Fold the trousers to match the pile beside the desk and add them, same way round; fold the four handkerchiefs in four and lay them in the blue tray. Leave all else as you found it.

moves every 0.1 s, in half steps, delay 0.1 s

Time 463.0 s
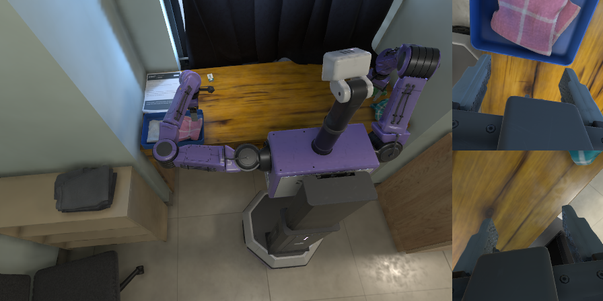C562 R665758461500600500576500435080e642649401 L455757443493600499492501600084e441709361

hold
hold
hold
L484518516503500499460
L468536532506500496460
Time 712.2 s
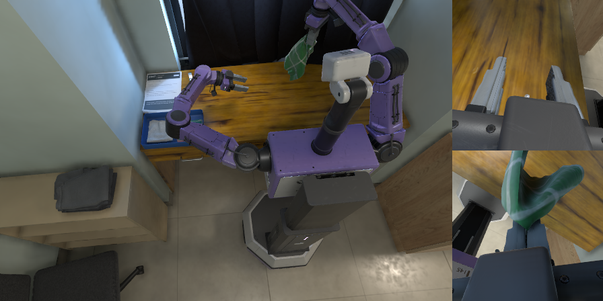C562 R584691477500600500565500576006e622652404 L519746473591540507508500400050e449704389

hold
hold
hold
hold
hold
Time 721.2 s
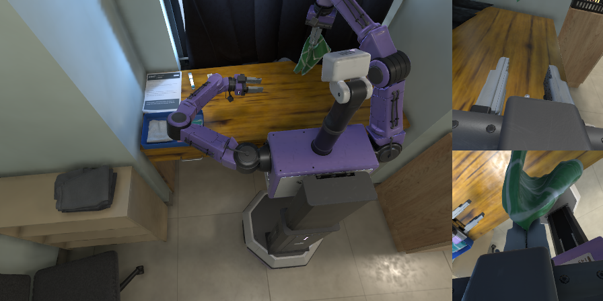C562 R584683469500600500594500465006e618649396 L537742468598517508508500400044e449709390

hold
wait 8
L522498503502498488494
L545498511502494473500
L563498514504492463500
L566498518505492460500
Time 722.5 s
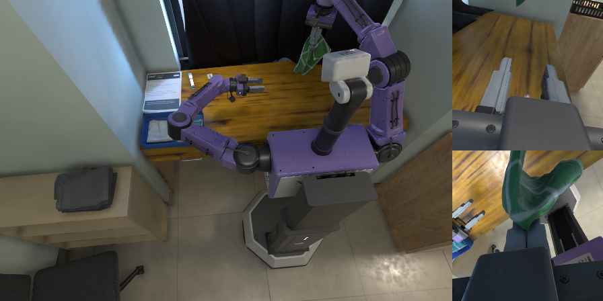C562 R584683469500600500594500465006e618649396 L540741468599512509509501400038e450710391

L564498517505492460500
L563498514506490458500
R501500498 L563498514506490458500
L562498516505490460500
L562496516505492460500
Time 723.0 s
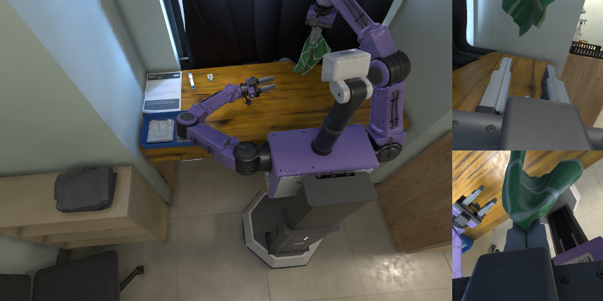C562 R584683469500600500594500465006e619649395 L554741472597481515515501401038e456722399

L560496516505492460497
L557496513504492461500
L549496510506490464500
L545496511507490466500
L543494510506490470500
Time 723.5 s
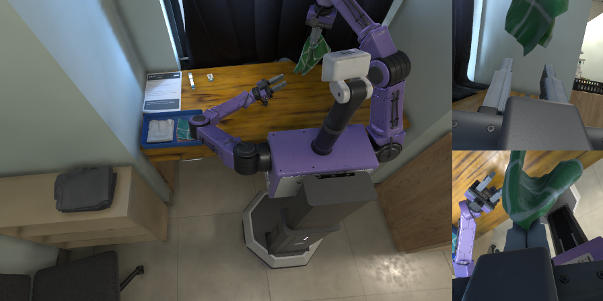C562 R584683469500600500594500465006e619649395 L566740475587454519521500402035e467737406

L541488509504494480500
L539478509
L539472509501498496500
L539470509
L539472509
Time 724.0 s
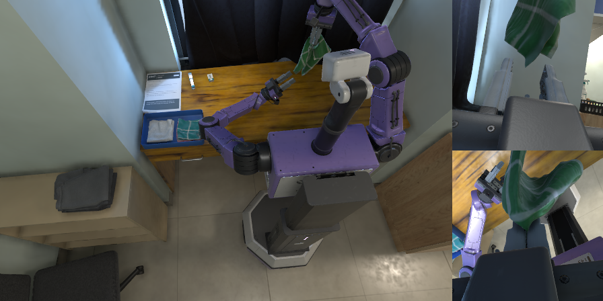C562 R584683469500600500594500465006e619649395 L575737477579442520525500403035e476743409

L535474509
L525482506
hold
hold
hold
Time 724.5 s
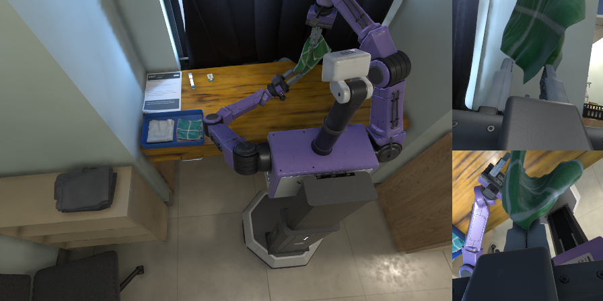C562 R584683469500600500594500465006e619649395 L582733479578441521525500403035e479743412

hold
hold
L500500500500500500465
hold
hold
hold
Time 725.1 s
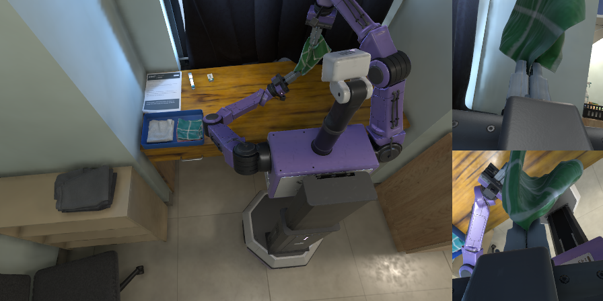C562 R584683469500600500594500465006e619649395 L582732479578441521525500403001e479743412

hold
hold
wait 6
R502500501 L498498499499502502500
R506508500502490501500 L490490499497502514500
R512518502502482501500 L480480497495504528500
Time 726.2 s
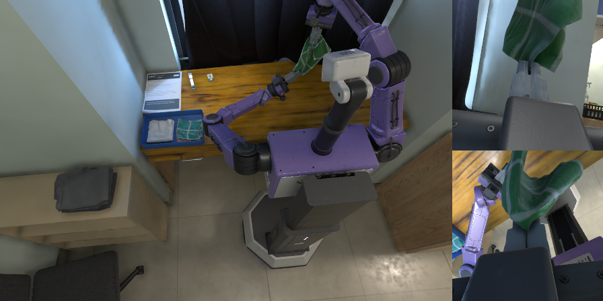C562 R584683469500600500594500465006e619649395 L582732479578442521525500403001e479743412

R516524501504474499500 L472474497494506538500
R518526502506472500500 L468472494495506540500
R518528502506470500500 L468472496495506540500
R520528503506470500500 L468472496494506542500
R520528503504470499500 L468472496494506542500
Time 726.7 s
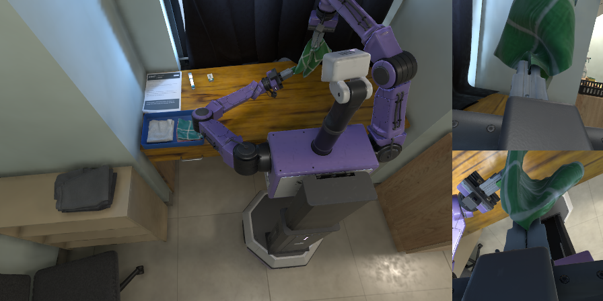C562 R587688470499600503598501482006e622647392 L576728478591463520522502402001e468728410

R520526503504472499500 L466474495492506542500
R518526502506472500500 L466474495492506542500
R518526502506472500500 L463474496492508542500
R518526502506470500500 L466472495494508542500
R520526504504470499500 L463472496494506542500
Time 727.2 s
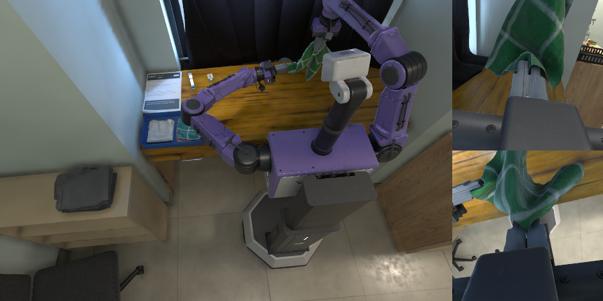C562 R591694470498600507600501505006e627644390 L568721477599496516516502401001e461704405

R520526504504470499500 L463472496494506542500
R518528504504472499500 L461474496492506542500
R518526502506472500500 L461474496492506542500
R518526502506472502500 L462474494492506542500
R518526502506470502500 L461472496495506540500
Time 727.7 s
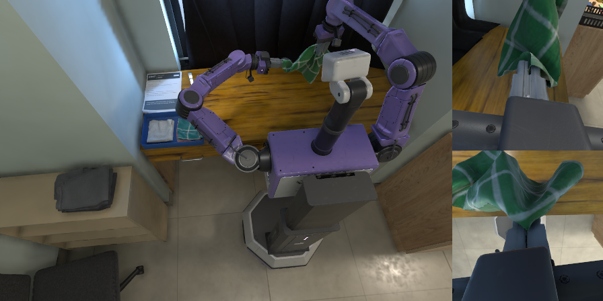C562 R595700471497599511596501527006e633644389 L560716476596527511511501401001e463685400

R518526502506470502538 L462472494494508542500
R512518502506476500500 L470472496495506540500
R508508501506480502500 L482474498497506541500
R504502499506484502500 L492476499498508539500
R503500499506486502500 L494474498499508540500
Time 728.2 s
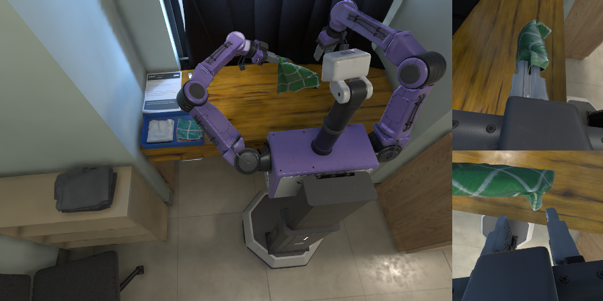C562 R598704471493599513590500543044e637644388 L554710475585552506507500400001e468675398

R502500501506486502500 L494476498499508540500
R502500501505486504500 L494474498499508540500
R502500501505486504500 L494474500499508540500
R502500501503486503500 L494474500498508537500
R502500501504490501500 L496482501499504527500
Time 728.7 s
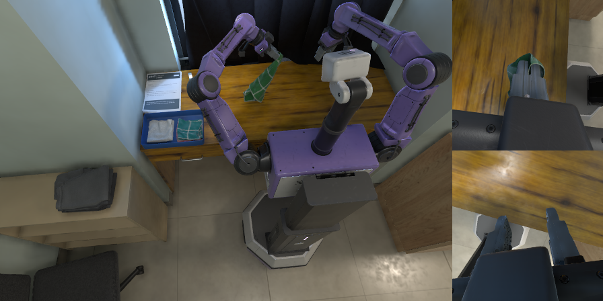C562 R599704471490598516585500553044e641643387 L552705475567574501501500400001e480665399

L498490499499502515500
hold
hold
L498500499
hold
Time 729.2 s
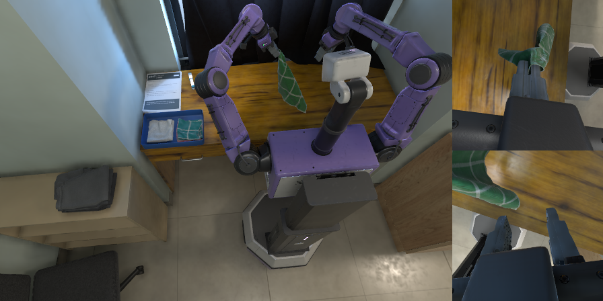C562 R599704472488598518583500557044e643643387 L551703475557582500499500400001e485662399

R503500499
R506504500503494505500 L500496500501506509500
R512512502508484509500 L500490500504510520500
R518518504513478513500 L501486498504514531500
R522520505514476515500 L503484499505514535500
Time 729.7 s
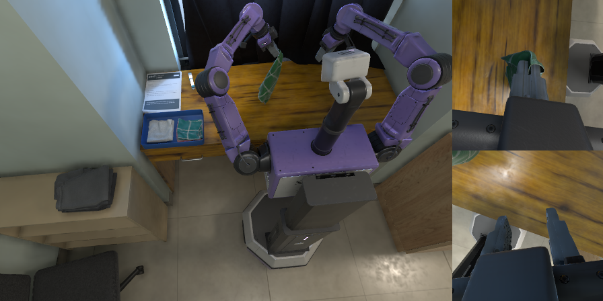C562 R599705472486597518581501559044e645644387 L551702475554584499497500400001e487661400

R520520504516474516500 L503484499505516535500
R518520504516474516500 L498482499505516535500
R516520503516474516500e572524499 L496482499503516535500
R518518504514476515500e573528501 L498482499503514535500
R520518503514476515500 L500482500505514535500
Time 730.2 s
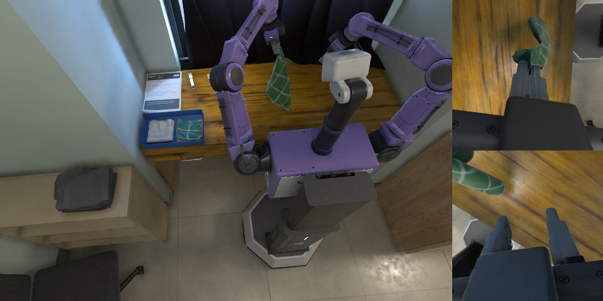C562 R603709473471592525568502573044e659647386 L551699475530595497485501401001e499658402

R520520503514476515496 L500482500505514535500
R513528504513474517500 L498482499506516532500
R506538508512472521500 L498484499508516528500
R499546508509472524500 L497488501511516525500
R499548510506472525500 L497490501511516525500
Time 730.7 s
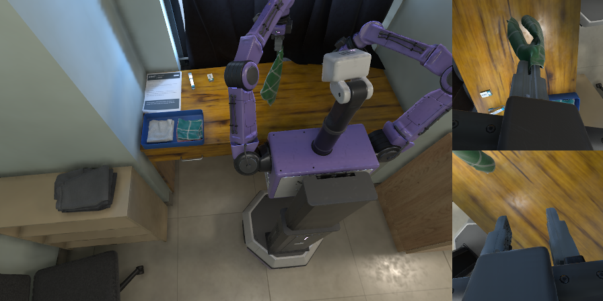C562 R607716474452584526550502586041e677657389 L551694475504600500473501404001e512657402

R499548508506472525500 L498490499511516525500
R497548508506472527500 L499488497511516525500
R497548508506472527500 L498486499511516523500
R497546508506472527500 L498486499511516523500
R499546508508472526500 L498488499511516523500
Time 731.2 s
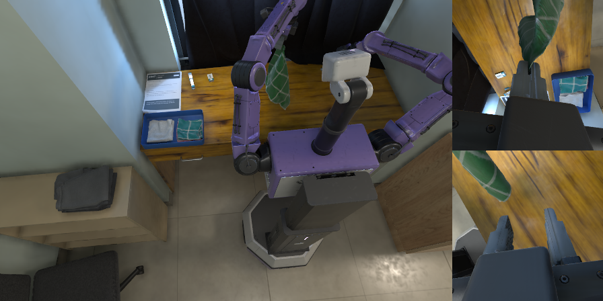C562 R606725475434573518532506594040e686670396 L550692475488599507463503407001e515655400

R500546506508474526500 L498488499511516523500
R502548507506474525500 L500488500511516523500
R503546505506472527500 L500486500509516524500
R502546507506472527500 L500484500511516525500
R502546507508472528500 L500486500511516525500
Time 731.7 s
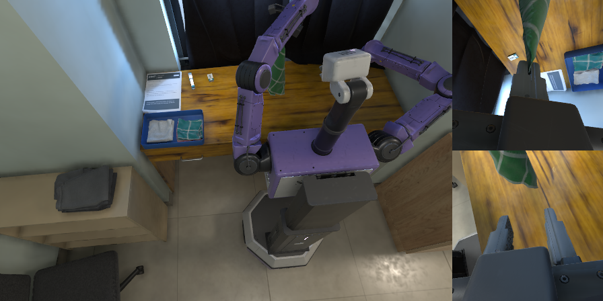C562 R606735477419559506511505599040e692685403 L550690475473595518452503412001e519653397

R502548507508472528500 L500486500511516523500
R501546504508474526500 L500486500510516522500
R501534503504480518500 L500490500507512517500
L500494500
R500506500501496504500
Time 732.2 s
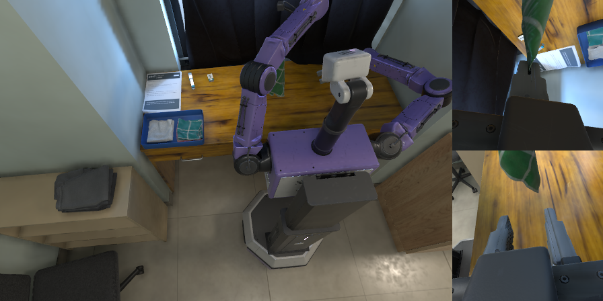C562 R606745478410542491491500600040e690696411 L550687475460587528442500418001e522651394

hold
hold
hold
hold
hold
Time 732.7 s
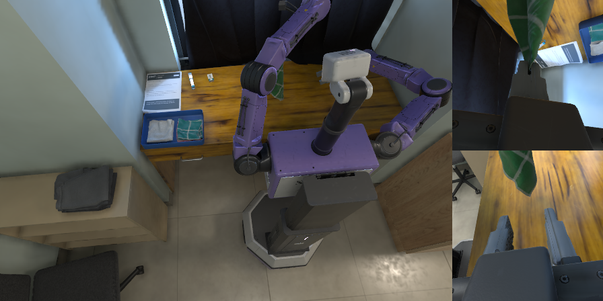C562 R606745478409540490489500599040e690697411 L550686475459587529442499419001e522651393

hold
hold
hold
hold
hold
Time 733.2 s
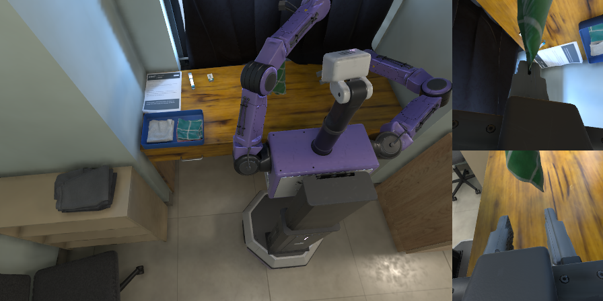C562 R606745478409540490489500599040e690697411 L550687475459587529442499419001e522651393

hold
hold
hold
hold
hold
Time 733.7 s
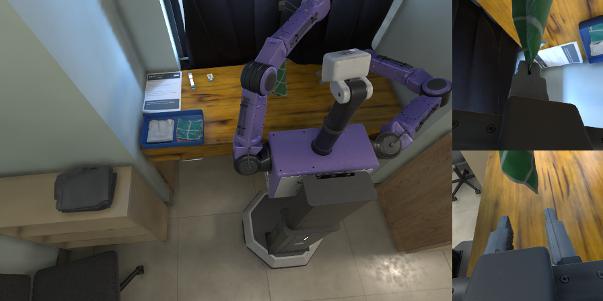C562 R606745478409540490489500599040e690697411 L550687475459587529442499419001e522651393

hold
hold
hold
hold
hold
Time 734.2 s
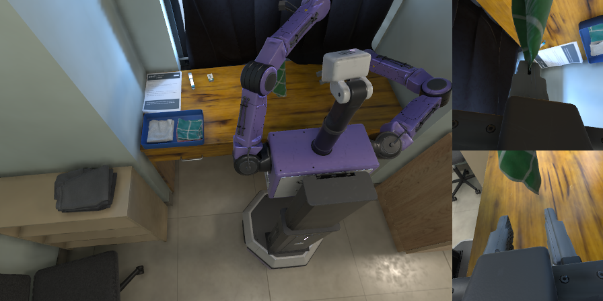C562 R606745478409540490489500599040e690697411 L550687475459587529442499419001e522651393

hold
hold
hold
hold
hold
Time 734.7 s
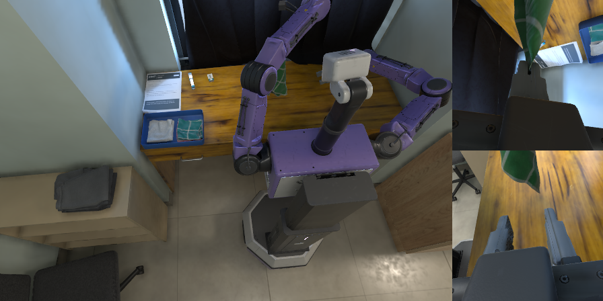C562 R606745478409540490489500599040e690697411 L550687475459587529442499419001e522651393

hold
hold
hold
hold
hold
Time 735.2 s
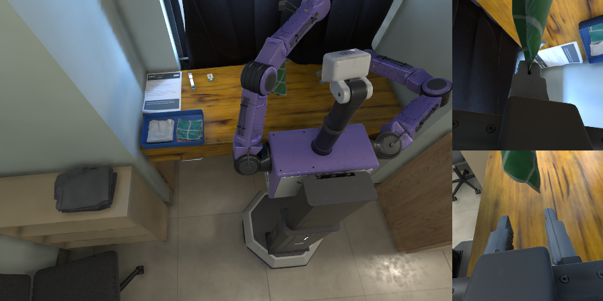C562 R606745478409540490489500599040e690697411 L550687475459587529442499419001e522651393

hold
hold
hold
hold
hold
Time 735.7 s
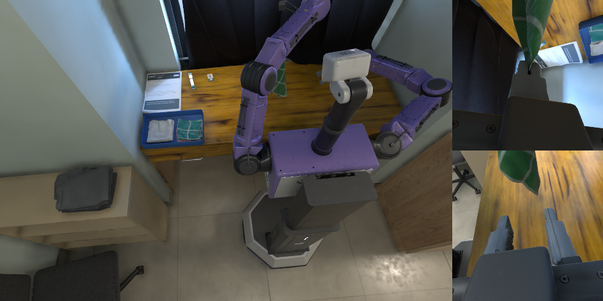C562 R606745478409540490489500599040e690697411 L550687475459587529442499419001e522651393

hold
Le486504510
Le474510521
Le467516531
Le468520532
L498500499501488498500
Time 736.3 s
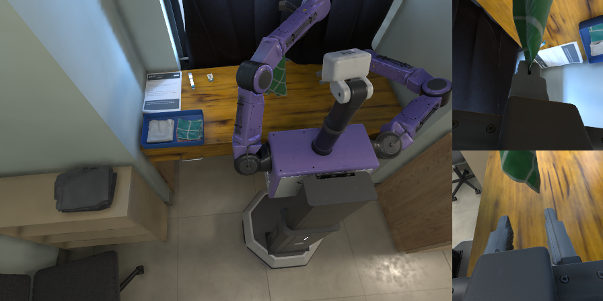C562 R606745478409540490489500599040e690697411 L550687475459587529442499419001e518653398

L498500499500474494500
L499500497500462494500
L499500496498458493500
L499500496498456493500
L497500495499456491500
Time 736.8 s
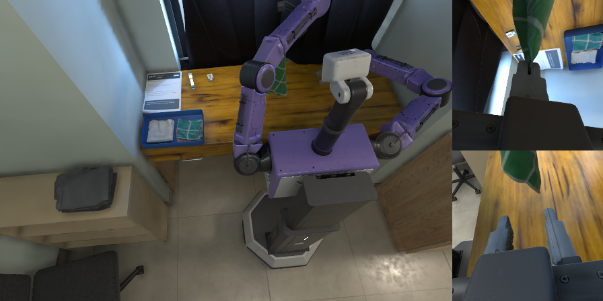C562 R607745478409540490489500599040e690697411 L550687475457589518463501407001e524656400

L497500497499456491500
L497500497498456493500
L499500496498456493500
L499500496498454493500e525532525
L499500496499456491500
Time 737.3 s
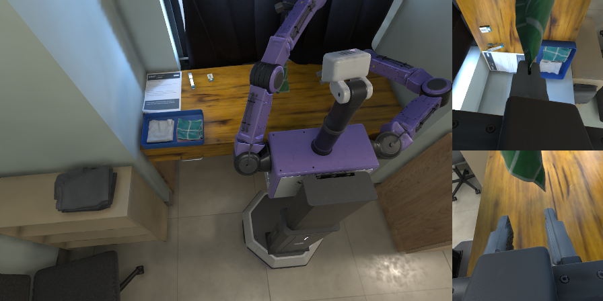C562 R606745478409540490489500599040e690697411 L550687474459591504492501400001e530659402

L499500497498466493500
hold
L500502500500492500500
L501500498
hold
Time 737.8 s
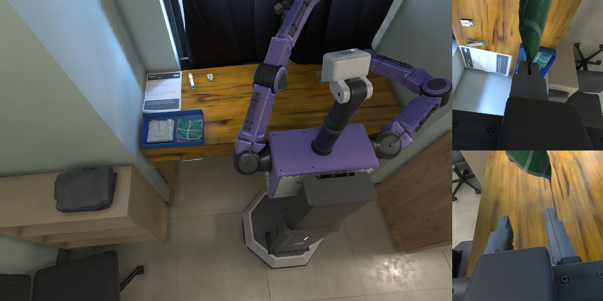C562 R607745478409540490489500599040e690697411 L550687474462592496511501401001e533664406

hold
hold
L500500500501498498500
L498500499503488497500
L498498499508476494500
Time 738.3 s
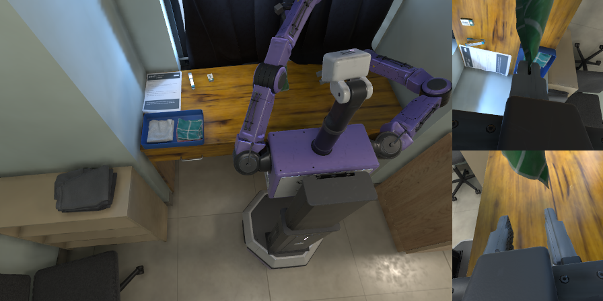C562 R607745478409540490489500599040e690697411 L550687474462593496511501401001e533664406

L496498499513466494500
L496498499513462494500
L494498498513462494500
L496498501512462496500
L496498501509464499500e496506505
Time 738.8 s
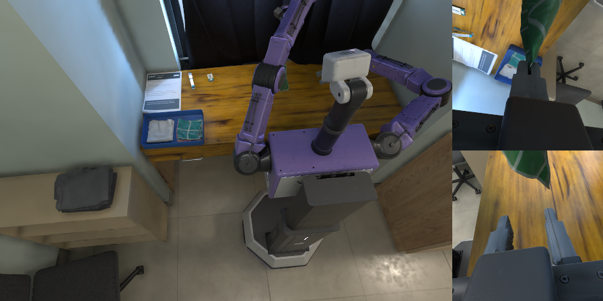C562 R606745478409540490489500599040e690697411 L549686473468594495538509408001e532662405

L498500499506474502500
L498500499
L498500499501494503500
hold
hold
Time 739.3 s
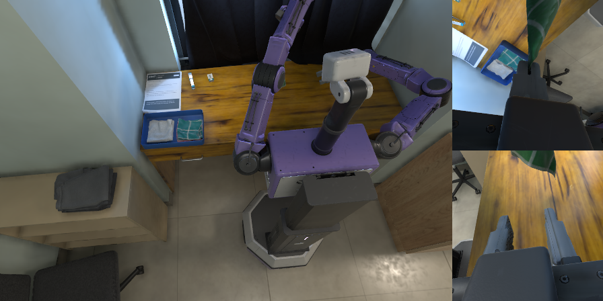C562 R607745478409540490489500599040e690697411 L548686473467594494549512413001e532663406

L500500500
hold
hold
hold
hold
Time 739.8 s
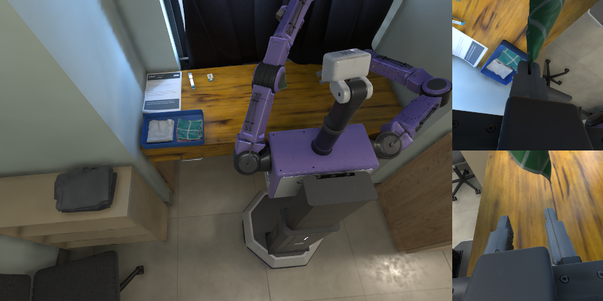C562 R607745478409540490489500599040e690697411 L549686473467594494549512413001e532664406

hold
hold
hold
hold
hold
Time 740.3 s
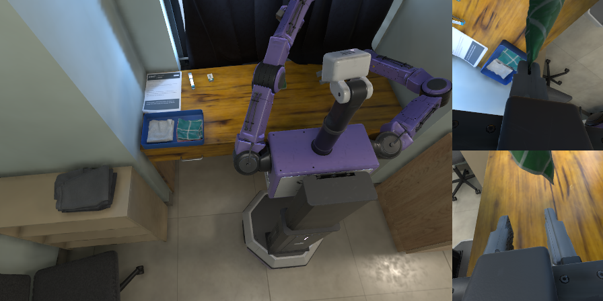C562 R606745478409540490489500599040e690697411 L549686473467594494549512413001e532664406

hold
hold
hold
hold
hold
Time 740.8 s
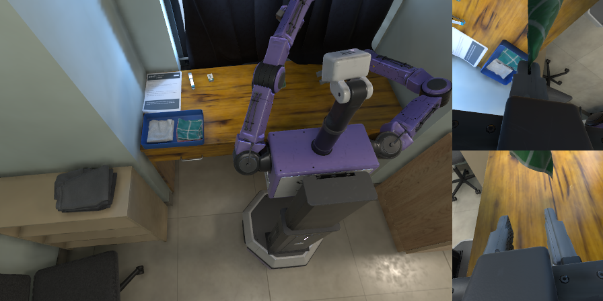C562 R606745478409540490489500599040e690697411 L549686473467594494549512413001e532664406

hold
hold
hold
hold
hold
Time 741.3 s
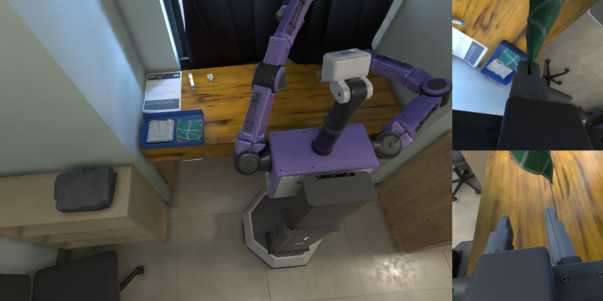C562 R606745478409540490489500599040e690697411 L549686473467594494549512413001e532664406

hold
hold
hold
hold
hold
hold
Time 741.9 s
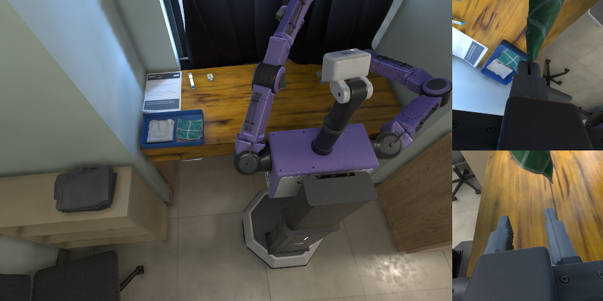C562 R606745478409540490489500599040e690697411 L549686473467594494549512413001e532664406

hold
hold
hold
L501502496503490491500
L503504492506482483500
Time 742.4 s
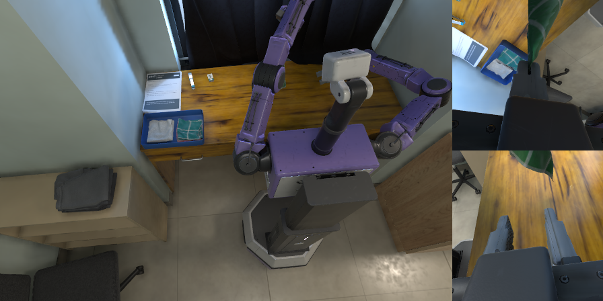C562 R607745478409540490489500599040e690697411 L549686473467594494549512413001e532664406

L501504490508474477500
L499504489506472475500
L501504490506472475500
L503504491507472473500
L503504492508472475500
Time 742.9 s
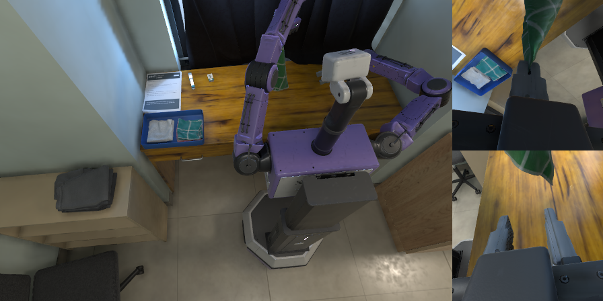C562 R606745478409540490489500599040e690697411 L549688472484599494565506425001e526658402

L501502492508470475500
L501500492508466484500
L500500494506462489500
L501500496503458497500
L501500496503456499500
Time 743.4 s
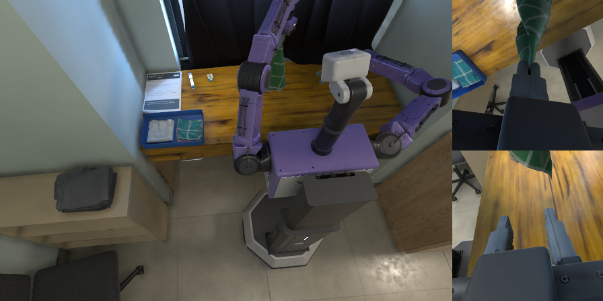C562 R606745478409540490489500599040e690697411 L549688470499600498582500443001e519652396

L501500496503456499500
L499500496504456499500
L499500496504456499500
L499498496504456499500
L499498496503456499500
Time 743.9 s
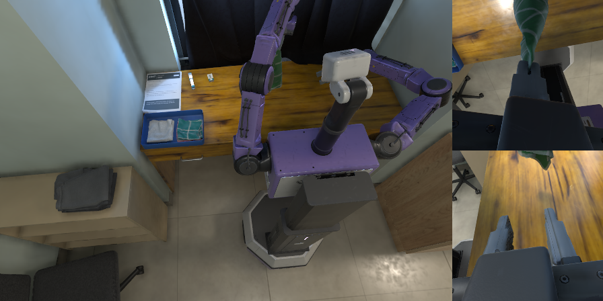C562 R606745478409540490489500599040e690697411 L549688469499600501597501476001e521650392

L501500496503456497500
L499500496504456499500
L499500496503456499500
L499500496499458497500
L499500496495460496500
